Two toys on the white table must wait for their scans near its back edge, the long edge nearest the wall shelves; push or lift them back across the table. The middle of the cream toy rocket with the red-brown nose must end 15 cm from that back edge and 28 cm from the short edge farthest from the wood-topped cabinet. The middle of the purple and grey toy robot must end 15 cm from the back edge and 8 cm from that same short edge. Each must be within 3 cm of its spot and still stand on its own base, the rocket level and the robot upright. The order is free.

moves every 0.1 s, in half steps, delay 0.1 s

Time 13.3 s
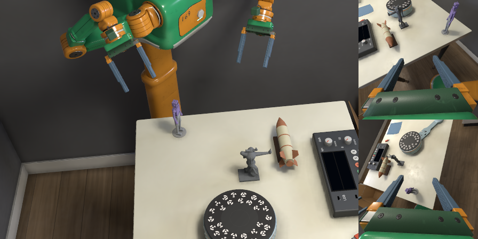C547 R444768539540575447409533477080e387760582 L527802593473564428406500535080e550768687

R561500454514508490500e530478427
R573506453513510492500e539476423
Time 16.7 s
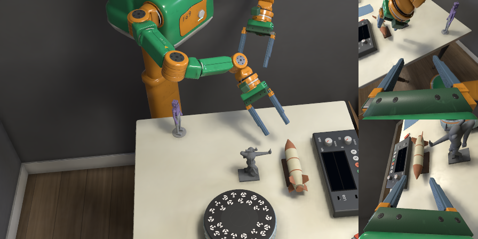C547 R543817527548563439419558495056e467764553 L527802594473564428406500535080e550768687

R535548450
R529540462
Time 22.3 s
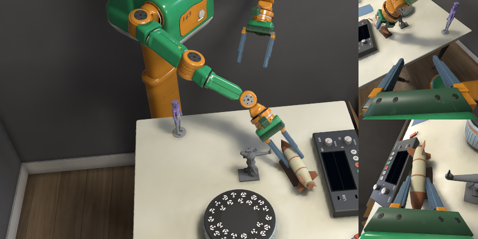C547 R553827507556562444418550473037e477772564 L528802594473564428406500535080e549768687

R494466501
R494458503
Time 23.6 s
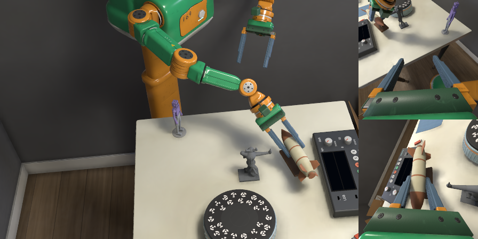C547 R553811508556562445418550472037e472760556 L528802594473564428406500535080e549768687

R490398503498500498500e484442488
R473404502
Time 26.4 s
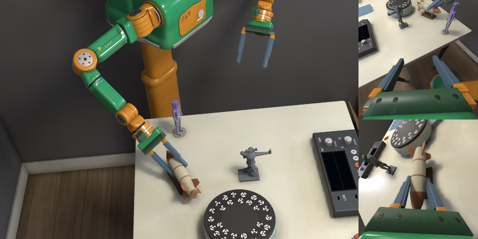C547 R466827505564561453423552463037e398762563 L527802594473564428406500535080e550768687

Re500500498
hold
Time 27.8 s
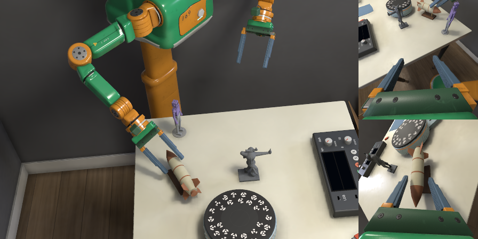C547 R459821510563561452422552464056e390759574 L527802593473564428406500535080e549768687

R466414530
R481414520500498498522
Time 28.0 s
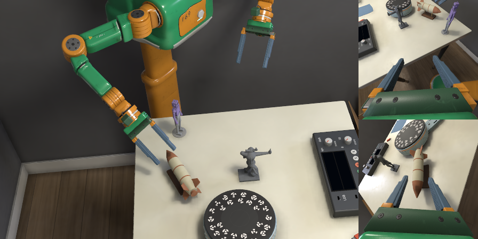C547 R454812514563561452423552464058e387757581 L527802593473564428406500535080e549769687

R490428513
R495444509
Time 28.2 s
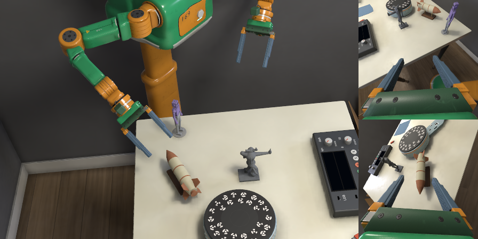C547 R453803515563561452423552463078e386756585 L527802594473564428406500535080e549769687

R497462506
R497474504
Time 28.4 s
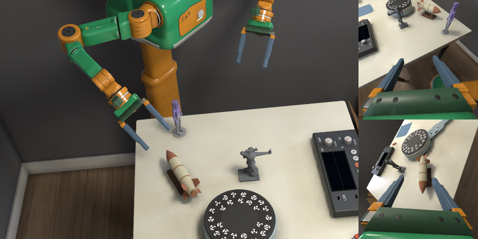C547 R452798516563561453423552463078e385755586 L527802593473564428406500535080e549769687

hold
hold
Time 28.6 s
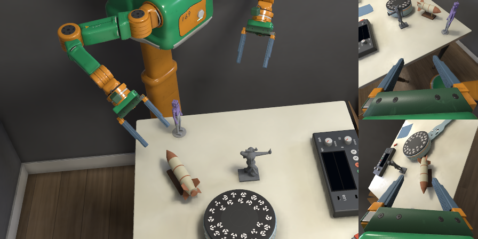C547 R452796516564561453423552463078e385755586 L527802593473564428406500535080e549769687

hold
hold
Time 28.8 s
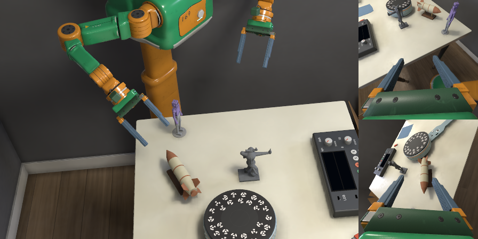C547 R452796516564561453423552463078e385755586 L527802593473564428406500535080e549769687

R499498504
hold
R499498506
hold
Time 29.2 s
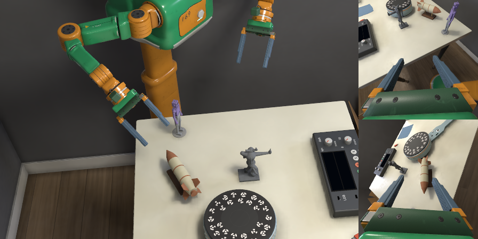C547 R452796516564561453423552463078e385755587 L527802593473564428406500535080e549769687

hold
hold
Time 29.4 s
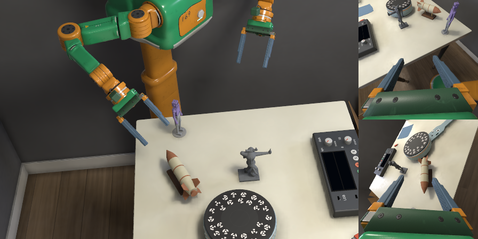C547 R452796516564561453423552463078e385755587 L527802593473564428406500535080e549769687

hold
hold
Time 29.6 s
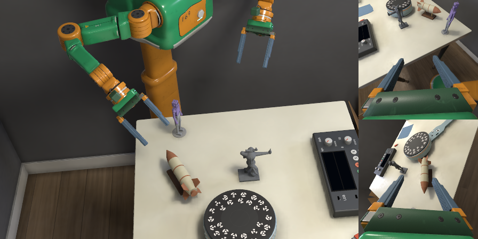C547 R452796516564561453423552463078e385755587 L527802593473564428406500535080e549769687

hold
hold
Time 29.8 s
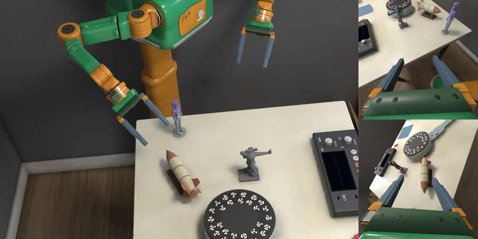C547 R452796516564561453423552463078e385755587 L527802593473564428406500535080e549769687

hold
hold
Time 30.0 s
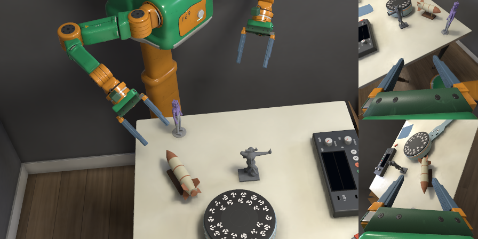C547 R452796516564561453423552463078e385755587 L527802593473564428406500535080e549769687

hold
hold
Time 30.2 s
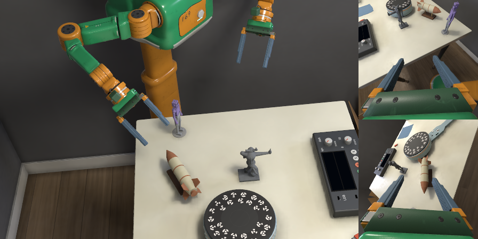C547 R452796516564561453423552463078e385755587 L527802593473564428406500535080e549769687

hold
hold
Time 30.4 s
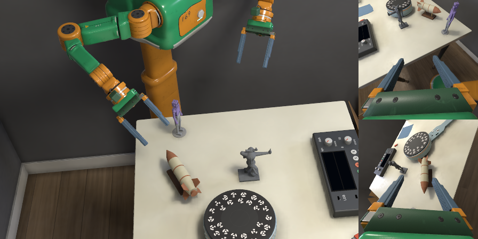C547 R452796516564561453423552463078e385755587 L527802593473564428406500535080e549769687

hold
hold
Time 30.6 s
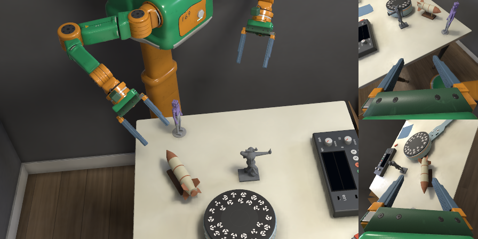C547 R452796516564561453423552463078e385755587 L527802593473564428406500535080e549769687

done
